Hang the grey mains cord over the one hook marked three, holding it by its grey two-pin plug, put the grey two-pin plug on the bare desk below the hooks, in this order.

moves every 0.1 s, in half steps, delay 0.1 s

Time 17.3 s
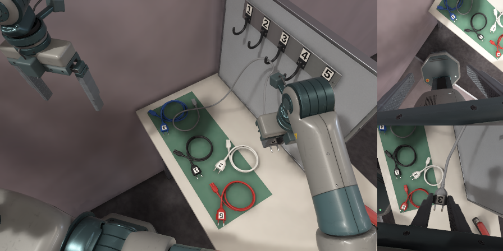C558 R553659331504598521598493517033e559631242 L426622341500600500597500475128e340551331

hold
hold
hold
hold
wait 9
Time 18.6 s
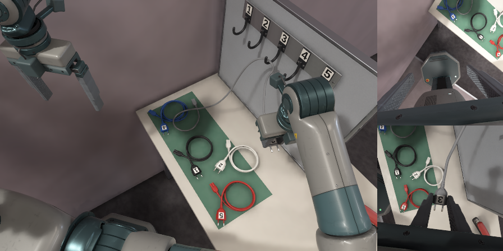C558 R553659331504598521598493517033e559631242 L426622341500600500597500475128e340551331

hold
hold
hold
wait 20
R513530466500496500500
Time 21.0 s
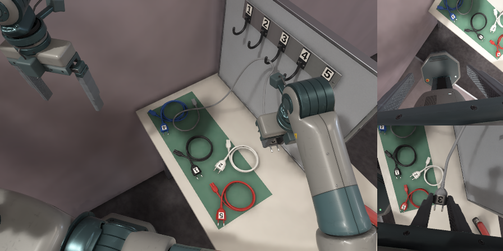C558 R553659331504598521598493517033e559631242 L426622341500600500597500475128e340551331

R526558439501494498500
R532574426503492499500
R527564433
R521552446498494499500e494598479
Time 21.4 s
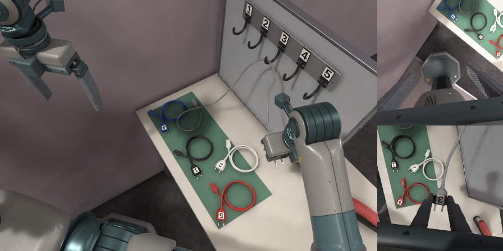C558 R557667323503597523598492520033e560646238 L427622341500600500597500475128e340551331

R518548449498494499500e488568471
R523556440499492497500e481566448
R532568426501492498500e471572432
R538582413501492498500e461580416
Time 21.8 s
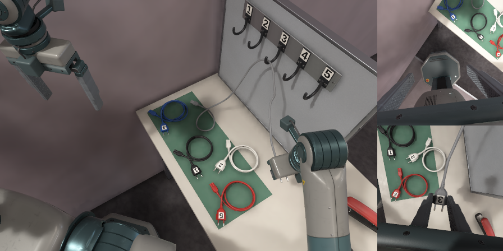C558 R561676314503597523597491524033e558662234 L426622342500600500597500475128e340551331

R542588408501490498500e454572408
R543592404501490498500e445558395
R543594403501490496500e438544390
R544594401501490496500e435544400
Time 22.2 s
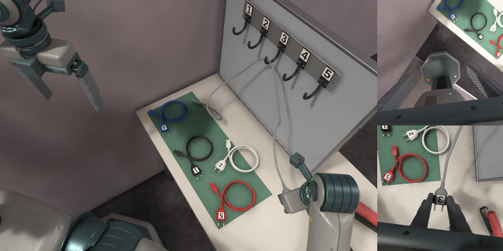C558 R568692299502597524595491529033e551675219 L427622341500600500597500475128e340551331

R544594401501490496500e433552414
R538588434499490496500
R526580485495490494500
R512562548492490493500
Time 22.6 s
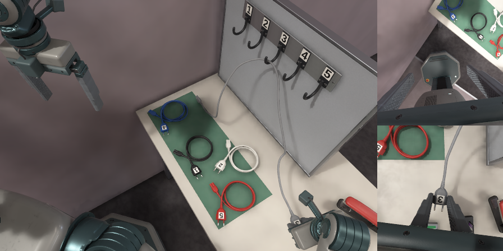C558 R576707285502597525593489535033e540683203 L426621341500600500597500475128e340551331

R499540596490492493500
R490522625488494492500
R486514638488494490500
R483512639490494491500
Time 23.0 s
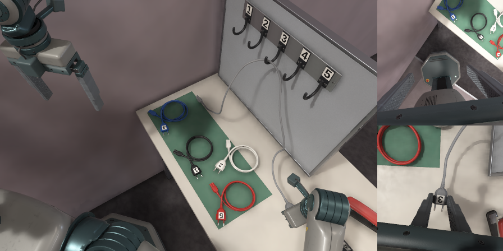C558 R576715300505598518591488540033e546678210 L426622342500600500597500475128e340551331

R483512639492494491500
R483510639492494493500
R485510640490496493500
R483512633490496493500
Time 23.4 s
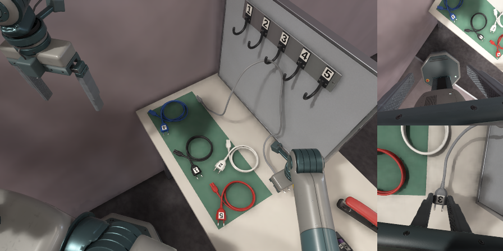C558 R574718323509599512589487544033e557661228 L426622341500600500597500475128e340550331

R482514622492496493500
R481516599
R481518572e499432596
R482522551e495448576
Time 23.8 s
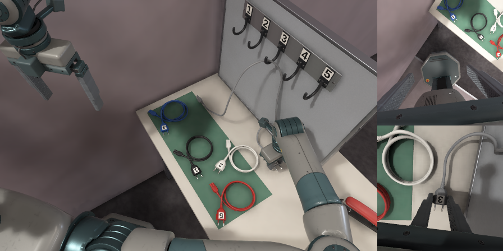C558 R572721343512599506587486547033e562640252 L426622342500600500597500475128e340550331

R483522539e493456561
R487516529e494472551
R491508516500500500500
hold
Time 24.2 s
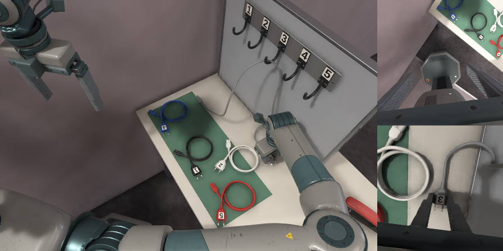C558 R570725350512599507587486547033e561632262 L426622341500600500597500475128e340551331

hold
hold
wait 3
R498498499
hold
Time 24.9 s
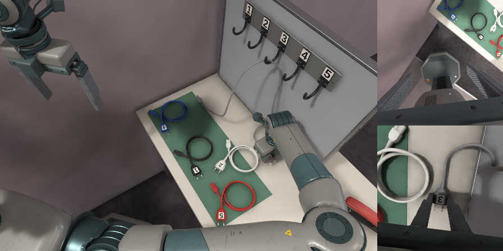C558 R569725350512599507587486547033e561632264 L426622341500600500597500475128e340551331

hold
hold
R496498499
R496500499500500500517
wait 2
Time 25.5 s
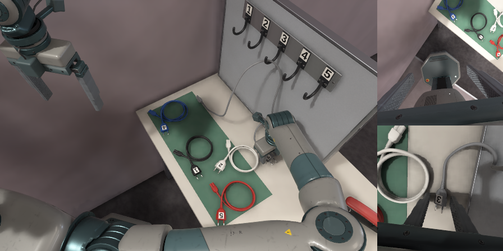C558 R569725350512599507587486547050e561632264 L426622341500600500597500475128e340551331

hold
R499494497
R496472492
R490446484
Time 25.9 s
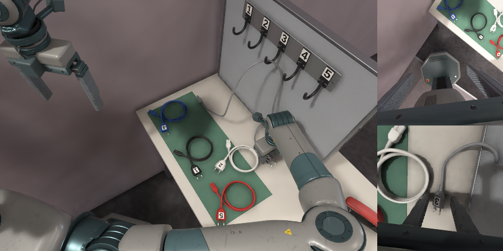C558 R569725350512599507587486547050e561632264 L426622341500600500597500475128e340551331

R475426467
R458420447
R439424428
R425428418
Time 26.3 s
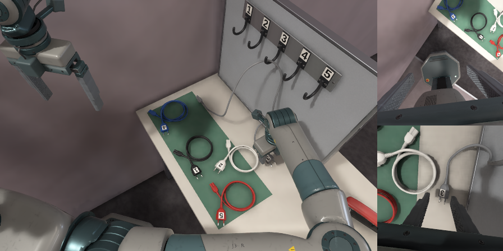C558 R565714345512599507587486547050e561632257 L426622341500600500597500475128e340551331

R419432411
R416432408
R414434406
R417438411
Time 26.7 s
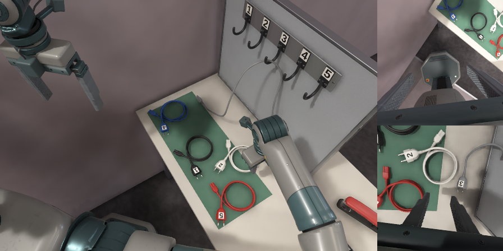C558 R551701329512599508587485547050e561646241 L426622341500600500597500475128e340551331

R441456435
R467476464
hold
hold
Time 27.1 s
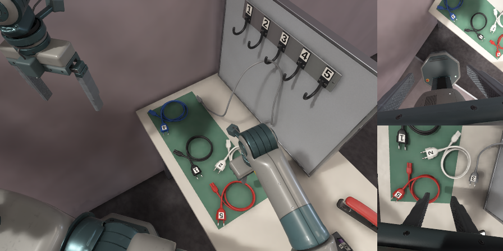C558 R543695321512599508587486547050e560652238 L426621341500600500597500475128e340551331

hold
hold
hold
hold
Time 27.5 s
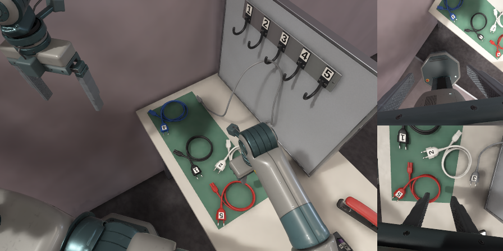C558 R543695321512599507587486547050e560651238 L426622341500600500597500475128e340551331

hold
hold
hold
hold
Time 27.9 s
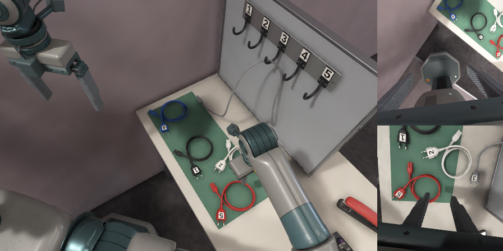C558 R543696321512599507587486547050e560651238 L426622341500600500597500475128e340551331

hold
hold
hold
hold
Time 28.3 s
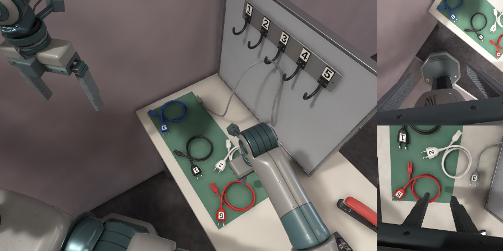C558 R543696321512599507587486547050e560651238 L426622341500600500597500475128e340551331

done
